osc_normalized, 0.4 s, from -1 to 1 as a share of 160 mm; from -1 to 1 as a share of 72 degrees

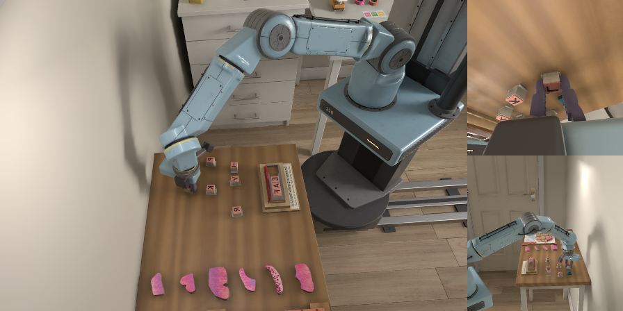R 707 -71 21, 0 0 -100, 54 -84 0, 21. Base. Camera 875 426 809, -33 -52 -79, -81 58 -4

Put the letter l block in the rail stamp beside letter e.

[-0.076, 0.035, 0.183, 0.001, 0.001, 0.021, 1.00, 0.000, 0.000, 0.000]
